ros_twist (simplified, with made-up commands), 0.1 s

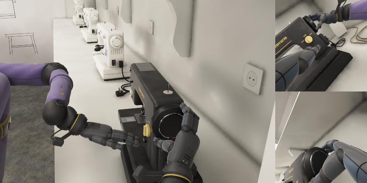R 691 -282 252, 8 100 1, 66 -6 74, 83, tips 17 -12 103, 26 93 106, 7 93 106. L 558 -160 106, 33 -10 -94, -90 27 -35, 25, tips 52 -88 63, 26 -128 85, 7 -128 85. Camera 453 -815 585, 25 89 -39, 96 -28 -1

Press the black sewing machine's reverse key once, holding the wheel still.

right_twist: {linear: {x: 0.000, y: 0.000, z: 0.000}, angular: {x: 0.00, y: 0.00, z: 0.00}}
right_gripper: {position: 0.075}
right_thumb: {thumb_x: 0.000, thumb_y: 0.000, thumb_z: 0.000}
right_index: {index_x: 0.000, index_y: 0.000, index_z: 0.000}
right_middle: {middle_x: 0.000, middle_y: 0.000, middle_z: 0.000}
left_twist: {linear: {x: -0.108, y: 0.036, z: 0.045}, angular: {x: 0.00, y: 0.00, z: 0.00}}
left_gripper: {position: 0.025}
left_thumb: {thumb_x: 0.000, thumb_y: 0.000, thumb_z: 0.000}
left_index: {index_x: 0.000, index_y: 0.000, index_z: 0.000}
left_middle: {middle_x: 0.000, middle_y: -0.015, middle_z: 0.000}
